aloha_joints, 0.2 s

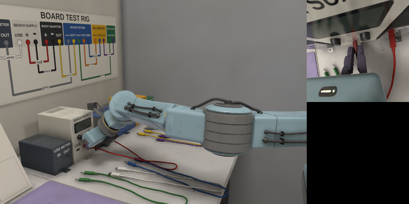R joints -46 85 -84 73 -56 -56 -23, 809 154 51, 70 1 -72, 1 -100 0, 9. Torso joints 463. Base. Camera 279 797 393, 42 -88 -24, -90 -43 0
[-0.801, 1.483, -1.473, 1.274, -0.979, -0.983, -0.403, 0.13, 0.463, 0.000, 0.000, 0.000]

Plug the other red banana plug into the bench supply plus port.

[-0.779, 1.492, -1.476, 1.230, -0.986, -0.968, -0.382, 0.00, 0.463, 0.000, 0.000, 0.000]
